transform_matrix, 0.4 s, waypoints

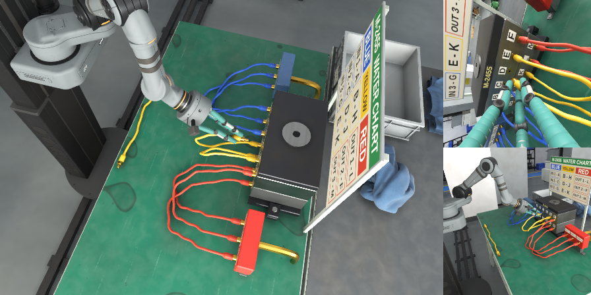R 685 -99 172, 82 1 -58, -28 -86 -41, 21. Base. Camera 717 -647 1081, -6 48 -88, 97 23 6
matrix: 0.505 -0.284 0.815 0.685 -0.503 -0.864 0.010 -0.099 0.702 -0.415 -0.579 0.172; gripper: 0.021
base: 0.000 0.000 0.000

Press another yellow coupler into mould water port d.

matrix: 0.495 -0.295 0.817 0.714 -0.510 -0.860 -0.002 -0.100 0.704 -0.415 -0.576 0.155; gripper: 0.010
